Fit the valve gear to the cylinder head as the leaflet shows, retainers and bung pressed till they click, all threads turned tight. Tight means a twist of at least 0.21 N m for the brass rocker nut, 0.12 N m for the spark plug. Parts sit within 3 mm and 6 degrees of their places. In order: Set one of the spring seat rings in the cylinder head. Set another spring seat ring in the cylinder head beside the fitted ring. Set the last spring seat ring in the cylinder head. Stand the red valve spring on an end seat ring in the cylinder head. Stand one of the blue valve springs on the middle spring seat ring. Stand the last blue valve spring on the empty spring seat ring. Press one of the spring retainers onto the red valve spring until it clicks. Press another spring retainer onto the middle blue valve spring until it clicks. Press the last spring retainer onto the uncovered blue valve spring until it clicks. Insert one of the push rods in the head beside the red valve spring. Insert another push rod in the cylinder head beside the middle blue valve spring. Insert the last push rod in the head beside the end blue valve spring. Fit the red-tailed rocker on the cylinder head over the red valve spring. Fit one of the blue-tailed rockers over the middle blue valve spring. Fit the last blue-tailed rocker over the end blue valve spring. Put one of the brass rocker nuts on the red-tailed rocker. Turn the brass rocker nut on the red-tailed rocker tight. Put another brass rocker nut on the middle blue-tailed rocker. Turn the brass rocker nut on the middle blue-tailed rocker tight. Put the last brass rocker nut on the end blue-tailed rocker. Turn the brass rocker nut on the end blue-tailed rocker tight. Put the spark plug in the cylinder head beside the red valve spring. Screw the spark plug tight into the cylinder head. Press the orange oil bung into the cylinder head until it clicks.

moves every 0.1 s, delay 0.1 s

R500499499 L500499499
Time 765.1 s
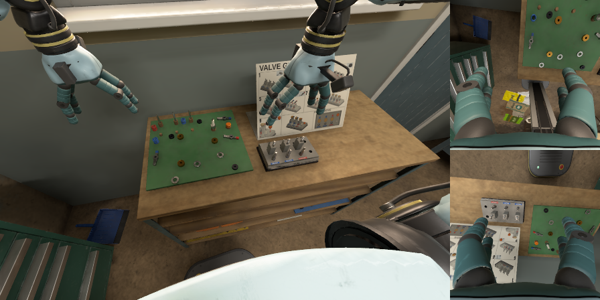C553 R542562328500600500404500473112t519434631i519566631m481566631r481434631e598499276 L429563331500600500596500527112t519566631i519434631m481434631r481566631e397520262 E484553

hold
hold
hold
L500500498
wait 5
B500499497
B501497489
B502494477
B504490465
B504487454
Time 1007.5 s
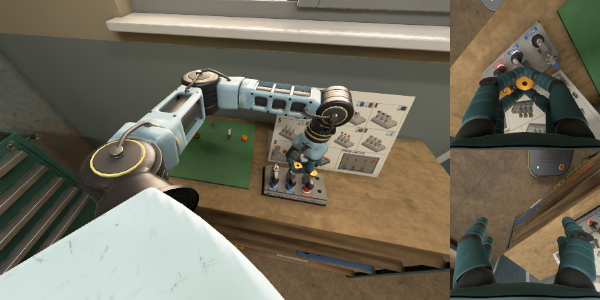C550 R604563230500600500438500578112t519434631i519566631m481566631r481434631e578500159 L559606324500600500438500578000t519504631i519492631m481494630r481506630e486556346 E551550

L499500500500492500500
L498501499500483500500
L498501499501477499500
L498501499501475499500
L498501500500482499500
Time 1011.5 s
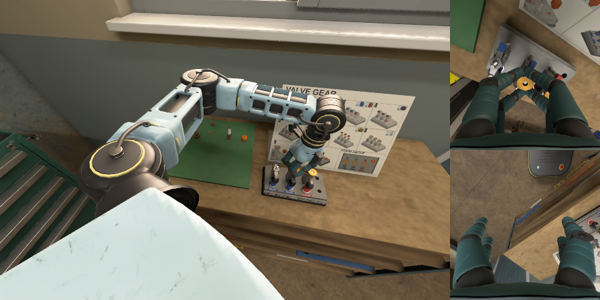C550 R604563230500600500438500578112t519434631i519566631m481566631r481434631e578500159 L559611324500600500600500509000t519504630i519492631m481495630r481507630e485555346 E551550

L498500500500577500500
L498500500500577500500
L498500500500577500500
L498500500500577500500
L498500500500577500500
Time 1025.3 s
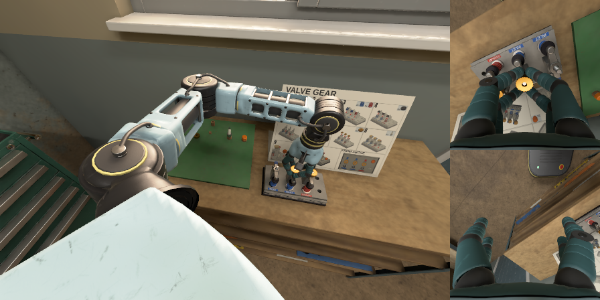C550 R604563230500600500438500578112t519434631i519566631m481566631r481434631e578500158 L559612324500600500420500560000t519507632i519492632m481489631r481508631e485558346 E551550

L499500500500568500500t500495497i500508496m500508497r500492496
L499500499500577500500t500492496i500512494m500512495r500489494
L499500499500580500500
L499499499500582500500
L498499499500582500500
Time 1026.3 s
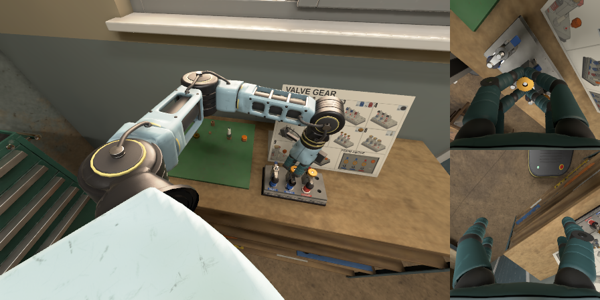C550 R604563230500600500438500578112t519434631i519566631m481566631r481434631e578500158 L559612324500600500590500544000t519505630i519493631m481494629r481507630e485556346 E551550

L498499500500582500500
L498499500500582500500
L499499500500583500500
L499499500499583500500
L499499500499583500500
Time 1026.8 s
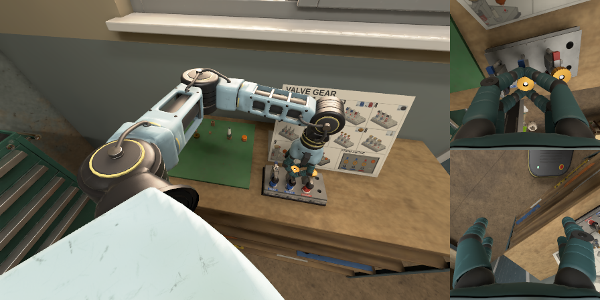C550 R604563230500600500438500578112t519434631i519566631m481566631r481434631e578500158 L559612324499600500579501438000t519505630i519493631m481496629r481505630e486555346 E551550

L499499500499582500500
L499499499500582500500
L499499499500582500500e501496500
L498499499500582500500
L498499499500583500500
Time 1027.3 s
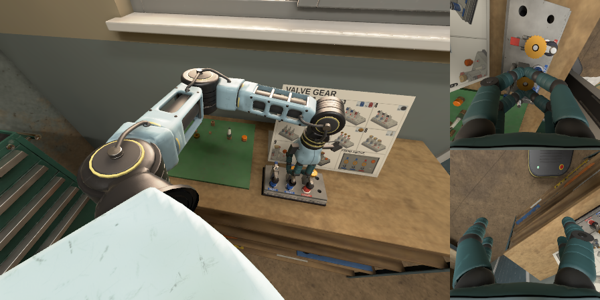C550 R604563230500600500438500578112t519434631i519566631m481566631r481434631e578500158 L559613324500600500479500402000t519505630i519493631m481496628r481504629e486554346 E551550

L498499499500583500500
L498499499500583500500
L498499499500582500500
L498499499500578500500
L498499499500557500500
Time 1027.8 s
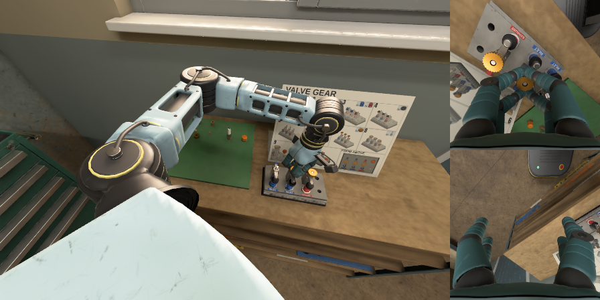C550 R604563230500600500438500578112t519434631i519566631m481566631r481434631e578500158 L559613324500600500406501466000t519505630i519493631m481496628r481504629e485554346 E551550

L498499499500534501500
hold
hold
L498499499500501500500
hold
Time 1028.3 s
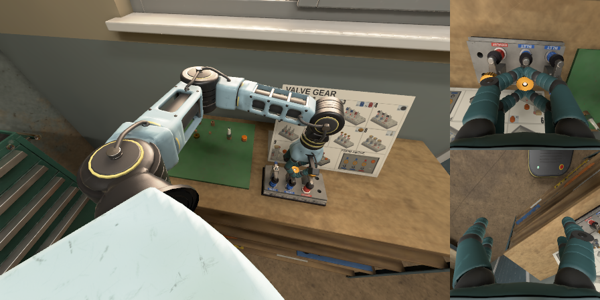C550 R604563230500600500438500578112t519434631i519566631m481566631r481434631e578500158 L559613324500600500401500516000t519505630i519493631m481496629r481503629e485554346 E551550

Lt499495498
Lt499499499i500507496m500501499r500498498
L498499499500495500500t499506501i500498499m500494502r500506501
L498499499500476500500t499510501i500493500m500489502r500511502
L498499499500453500500t499511501i500492500m500489502r500512502e501498500
L498499500500436500500t500509501i500492501m500489502r500512502
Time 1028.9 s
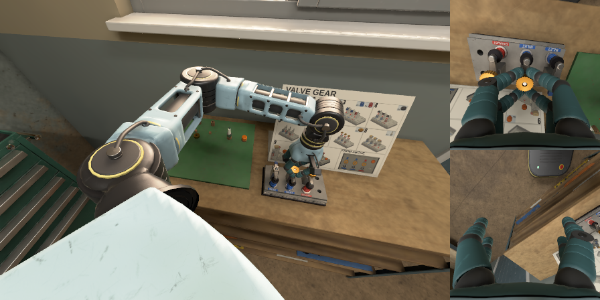C550 R604563230500600500438500578112t519434631i519566631m481566631r481434631e578500158 L559612324500600500400500496009t518513631i519488631m481488630r481511630e485554346 E551550

L499499500500428500500t500504500r500506501
L500500500500425500500t501500500i500498500m500498500r500502500
L499500500500424500500t500499500m500501500r500499500
L499500500500424500500i500501500
L499499499500424500500
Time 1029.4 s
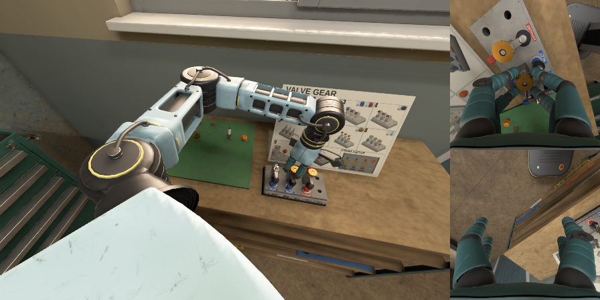C550 R604563230500600500438500578112t519434631i519566631m481566631r481434631e578500159 L559612324500600500449500414016t519516631i519484631m481484631r481516631e485554346 E551550

L499499499500423500500
L499499499501423500500e500500500
L499500500501423500500
L499500500500424500500
L499500500500424500500
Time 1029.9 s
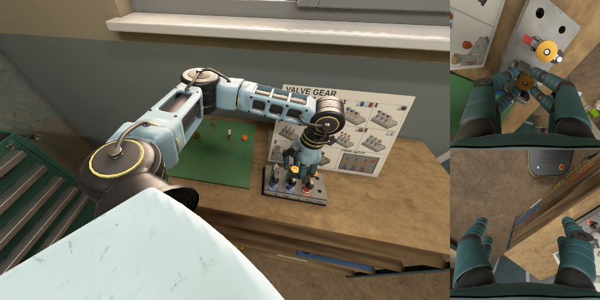C550 R604563230500600500438500578112t519434631i519566631m481566631r481434631e578500159 L559612324500600500549500413015t519516631i519484631m481484631r481516631e485555346 E551550

L499499500500424500500
L499499500500423500500
L499499499500423500500e500500500
L499499499500423500500
L499500499500424500500
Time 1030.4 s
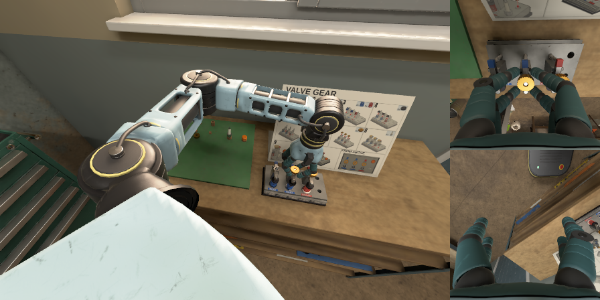C550 R604563230500600500438500578112t519434631i519566631m481566631r481434631e578500158 L559612324500600499599500488015t519516631i519484631m481484631r481516631e485556346 E551550

L499500500500424500500
L499500500500423500500
L499499499500423500500
L499499499500423500500
L499499499500424500500e501499500
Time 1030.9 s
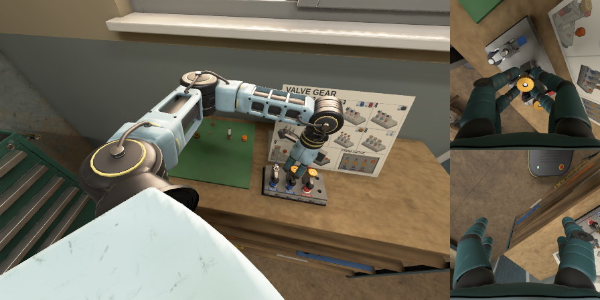C550 R604563230500600500438500578112t519434631i519566631m481566631r481434631e578500158 L559612324501600500552500586015t519516631i519484631m481484631r481516631e485557346 E551550

L499500500500424500500
L499500500500424500500
L499500500500423500500
L499499500500423500500
L499499500500427500500
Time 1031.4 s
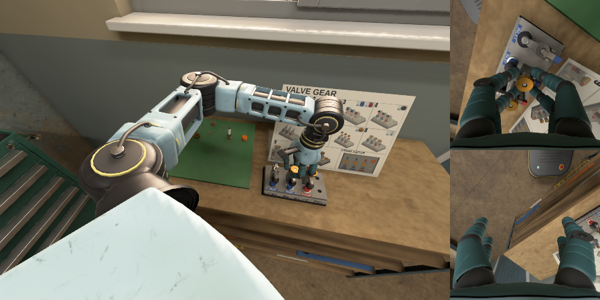C550 R604563230500600500438500578112t519434631i519566631m481566631r481434631e578500159 L559612324500600500452500588015t519516631i519484631m481484631r481516631e485557346 E551550

L499499499500447500500
L499500499500469500500
hold
hold
hold
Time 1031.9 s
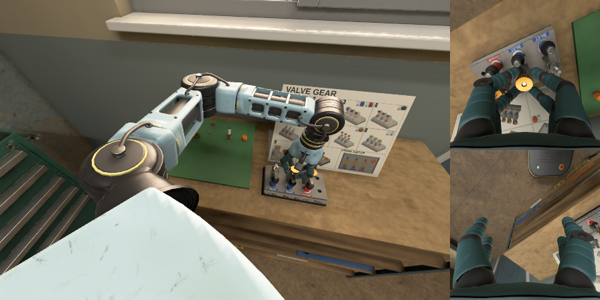C550 R604563230500600500438500578112t519434631i519566631m481566631r481434631e578500159 L559612324500600501418500557015t519516631i519484631m481484631r481516631e485558346 E551550

hold
Lt500495500i500505500m500505500r500495500
L499499499500501500500
Lt500495500i500505500m500505500r500495500
Lt500495500i500505500m500505500r500495500
L499500500500501500500t500495500i500505500m500505500r500495500
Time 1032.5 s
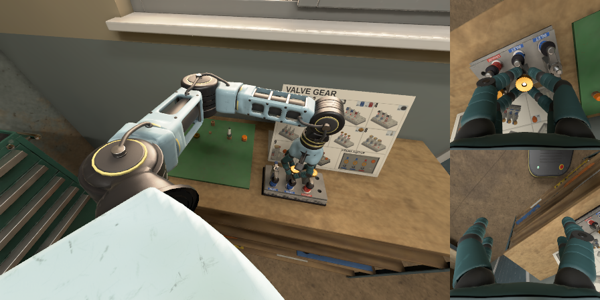C550 R604563230500600500438500578112t519434631i519566631m481566631r481434631e578500159 L559612324500600501418500557006t519511631i519489631m481488631r481511631e485558346 E551550

L499500500500505500500t500495500i500506500m500506500r500495500
L499500500500525500500t500495500i500500499m500506500r500500499
L499500500500548500500t500498499i500505498m500505498r500495498
L499500500500567500500t500494497i500511495m500511495r500488495
L499500499500575500500t500492496i500515494m500513493r500485494
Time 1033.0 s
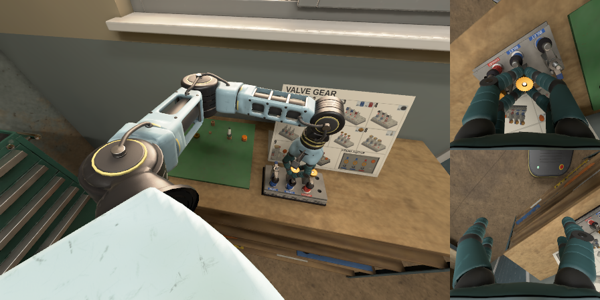C550 R604563230500600500438500578112t519434631i519566631m481566631r481434631e578500158 L559612324500600500439500579000t519506631i519491631m481493632r481508631e485558346 E551550

L498499499500579500500m500512494e501496500
L498499500500580500500
L498499500500580500500
L498499500500580500500t499495498
L498499500500580500500
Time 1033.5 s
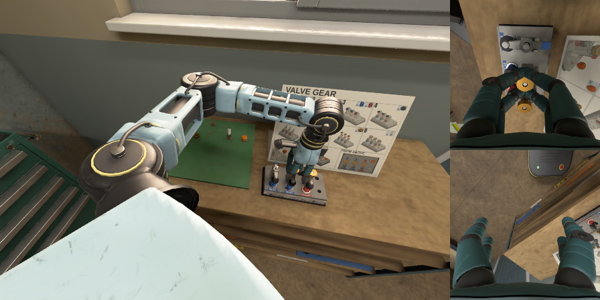C550 R604564230500600500438500578112t519434631i519566631m481566631r481434631e578500158 L559613324500600500529500596000t519502629i519496630m481494631r481506631e485557346 E551550

L499499500500580500500
L499499500500581500500e502495500
L499499500500581500500
L499499500500581500500
L499499500500580500500
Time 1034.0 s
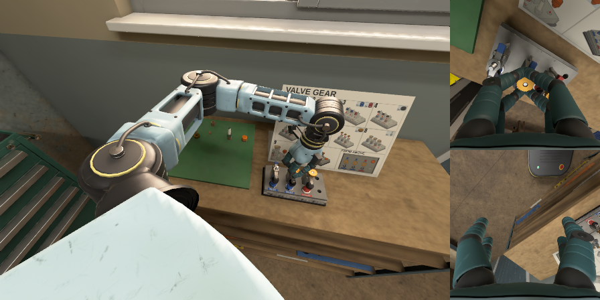C550 R604563230500600500438500578112t519434631i519566631m481566631r481434631e578500158 L559613324500600500600501507000t519502630i519496630m481494631r481506631e485556346 E551550

L499499500500580499500
L498498499500580499500
L498498499500580500500i500511495
L499499499500581500500
L499499498500581500500
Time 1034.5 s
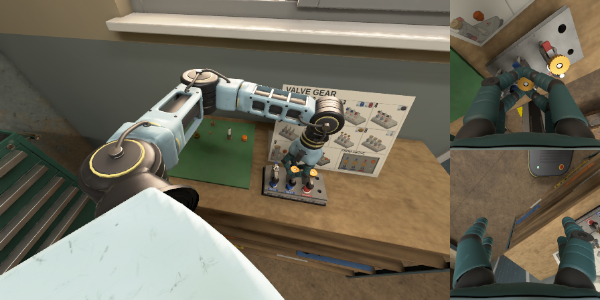C550 R604563230500600500438500578112t519434631i519566631m481566631r481434631e578500158 L559613324500600500562500421000t520502629i519493632m481496630r481505630e485555346 E551550

L499499499500581500500e501497500
L499499499500581500500r500487494
L498500499500577500500
L498499499500557500500i500515493
hold
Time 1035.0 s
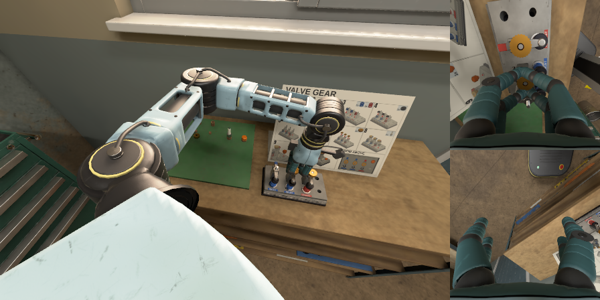C550 R604564230500600500438500578112t519434631i519566631m481566631r481434631e578500158 L559613324500600501459500409000t520499628i519492632m481499629r481507631e485554346 E551550

hold
hold
hold
hold
Lt499498499m500506497
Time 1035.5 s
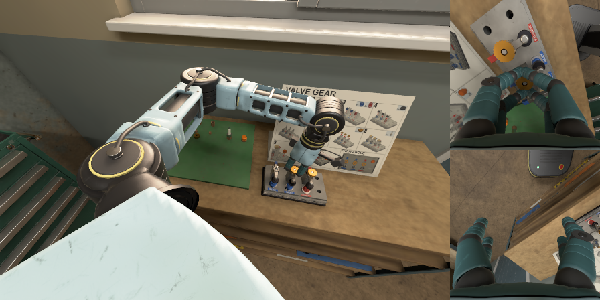C550 R604564230500600500438500578112t519434631i519566631m481566631r481434631e578500158 L559613324500600500435500424000t520500629i519492632m481499628r481507632e485554346 E551550

Lt499504500i500507495m500499499r500494496
Lt499516502i500494498m500486502r500507499
Lt499523503i500484499m500478503r500516500
Lt499524503i500482500m500475504r500519501
Lt499516501i500483500m500478502
L500500500t500506500i500493500m500491500r500507500
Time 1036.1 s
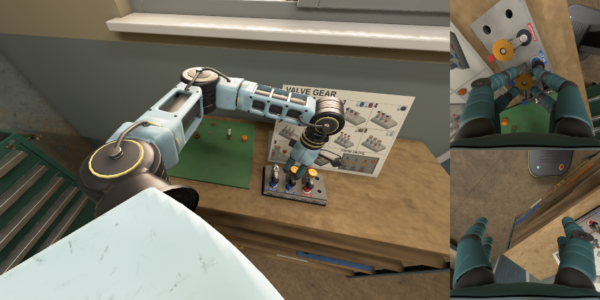C550 R604563230500600500438500578112t519434631i519566631m481566631r481434631e578500158 L559612324500600501435500424027t519523631i519479631m481480631r481520631e486554346 E551550

Lt500501500i500498500m500498500
L500500499500496500500t500498500i500501500
L499500499500476500500m500502500
L499500499500453500500i500501500
L499499500500434500500e500500500
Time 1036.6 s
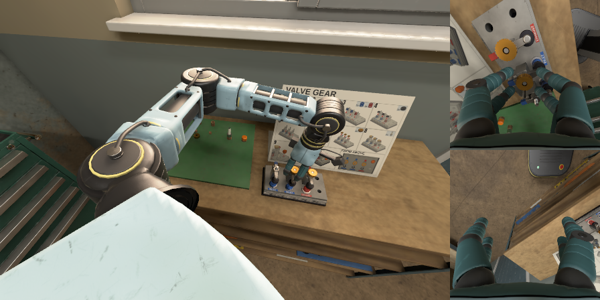C550 R604564230500600500438500578112t519434631i519566631m481566631r481434631e578500159 L559613324499600500451500413034t519525631i519475631m481475631r481525631e486555346 E551550

L499499500500425499500
L499499500500422499500
L499500500500421500500
L499500500500420500500
L499500499500420500500e500501500
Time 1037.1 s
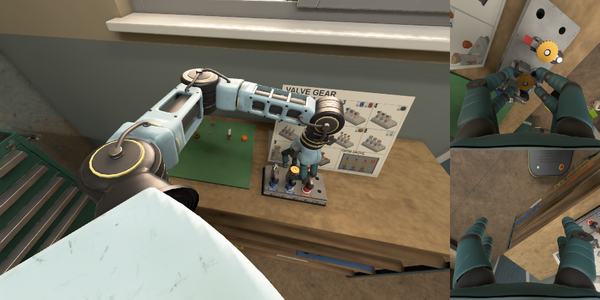C550 R604564230500600500438500578112t519434631i519566631m481566631r481434631e578500159 L559613324500600500541500409033t519524631i519475631m481475631r481525631e485555346 E551550

L499499495500420500500
L499498491500420500500
L501497488500420500500
L504497487500424500500
L505498490500444500500
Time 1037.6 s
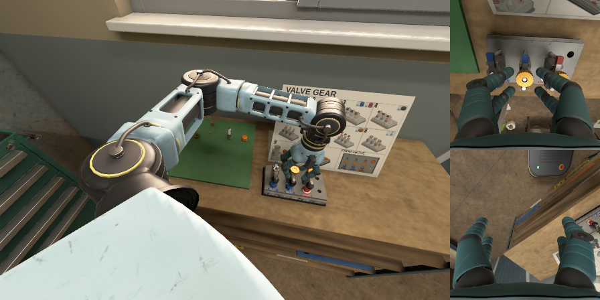C550 R604563230500600500438500578112t519434631i519566631m481566631r481434631e578500158 L559612321500600500600500505033t519524631i519475631m481475631r481525631e486556346 E551550

hold
L501500498500486501500
L499500499
hold
hold
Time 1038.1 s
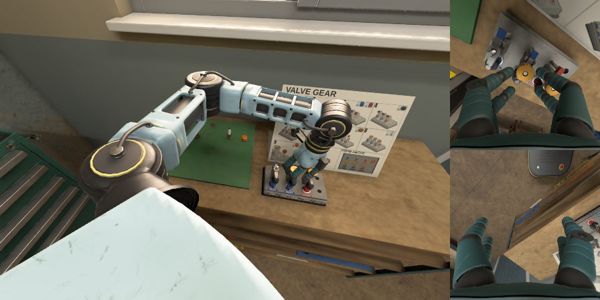C550 R604563230500600500438500578112t519434631i519566631m481566631r481434631e578500159 L560612320500600500595501533033t519524631i519475631m481475631r481525631e488556345 E551550

L500499499500493500500
L501499499500487499500
L501499499500487499500
hold
hold
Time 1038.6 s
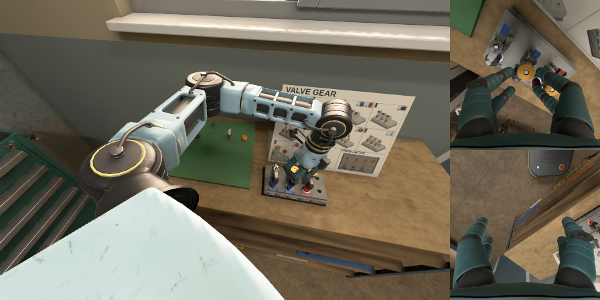C550 R604563230500600500438500578112t519434631i519566631m481566631r481434631e578500159 L561612320500600500590500543033t519524631i519475631m481475631r481523631e488556346 E551550

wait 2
Lr500503500
Lt500494500i500506500m500506500r500496501
Lt500488500i500512500m500512500r500490501
L499500500t500491500i500510500m500510500r500492500
Lt500493497i500512496m500512496r500489496
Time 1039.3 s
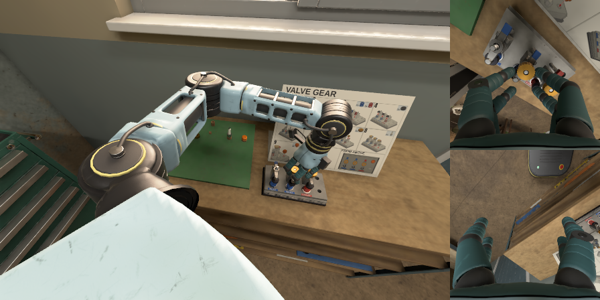C550 R604563230500600500438500578112t519434631i519566631m481566631r481434631e578500159 L561612320500600500590500544024t518520632i519480632m481481631r481518632e488556345 E551550

Lt500480489i500531483m500527484r500473484
Lt500469480i500545466m500539469r500461469
Lt500467480i500545465m500534471r500465471
Lt500464479i500547463m500532473r500467472
L498499500500502500500r500468473
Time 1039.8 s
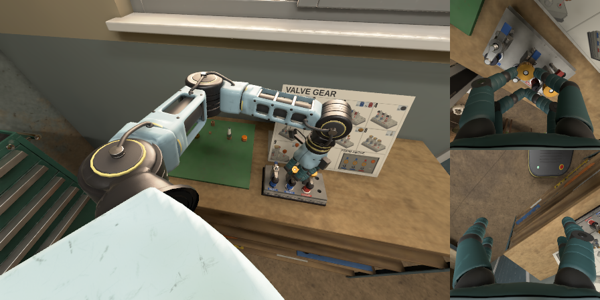C550 R604563230500600500438500578112t519434631i519566631m481566631r481434631e578500158 L561612320500600499590500544020t518519630i519483631m481495625r481505625e488556345 E551550

L497499499500513500500
L495499498500522500500t501465480
L495499498501521500500
L497499499501514500500t500467482i500545466m500530476r500470476
Li500545465r500469475
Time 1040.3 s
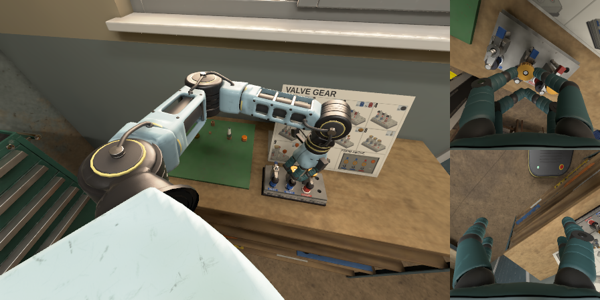C550 R604563230500600500438500578112t519434631i519566631m481566631r481434631e578500158 L560612320500600499596500528020t519519630i519483631m481495625r481505625e488556345 E551550

Lt499465480i500546463m500532474r500468473
hold
Lm500532473
L498499499500502500500e501496500
L497499499500511500500
L495499499500519500500
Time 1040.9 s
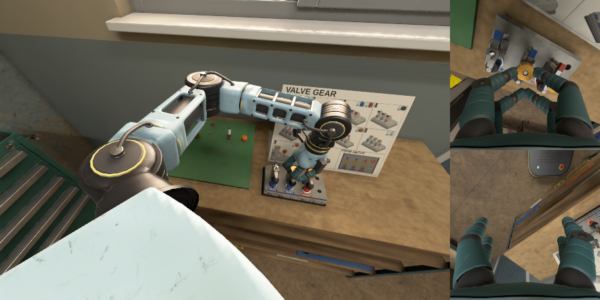C550 R604563230500600500438500578112t519434631i519566631m481566631r481434631e578500158 L560612320499600500597501522019t519518630i519483631m481495626r481504625e488556345 E551550

L496499499500519499500
hold
hold
L498499499
Lt499466481i500547462
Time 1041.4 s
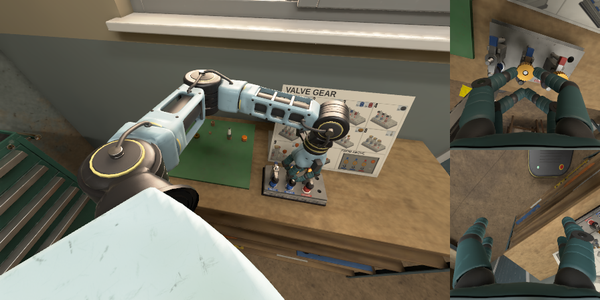C550 R604563230500600500438500578112t519434631i519566631m481566631r481434631e578500158 L559612319500600500600500505019t519518630i519483631m481495626r481504625e487555346 E551550

L498499499500501500500
L498499499500503500500
L497499500500513500500
L495499500500523500500
L495499500500523500500
hold
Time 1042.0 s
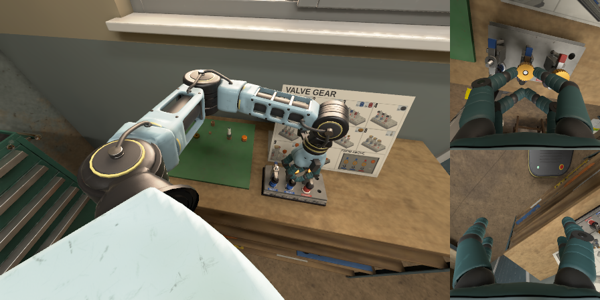C550 R604564230500600500438500578112t519434631i519566631m481566631r481434631e578500158 L558612319500600500600500491020t519519630i519483631m481495626r481504625e486555346 E551550

hold
hold
hold
hold
L498499500500509500500
L497499500500515500500
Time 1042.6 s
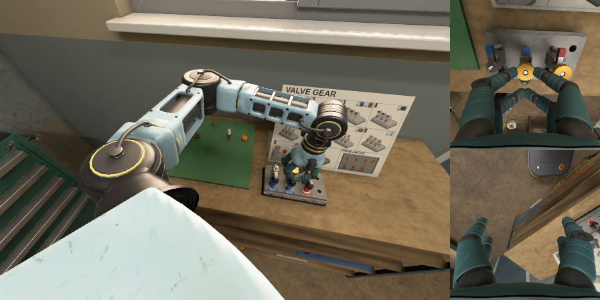C550 R604564230500600500438500578112t519434631i519566631m481566631r481434631e578500158 L558612320499600499598500483020t519519630i519483631m481495626r481504625e486555346 E551550

L497499500500515499500
Li501547461
hold
L498499499500503500500
hold
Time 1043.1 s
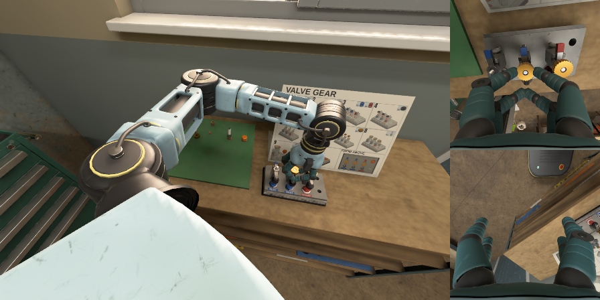C550 R604563230500600500438500578112t519434631i519566631m481566631r481434631e578500158 L557612320500600499595500470020t520519630i519483631m481495626r481504625e485555346 E551550

hold
Lt499473487i501539474m500526481r500474481
Lt500490497i501515494m500510495r500490495
Lt500501500i500499500m500499500r500501500
Lt500503500i500497500m500497500r500503500
Lt499504500i500496500m500496500r500504500
hold
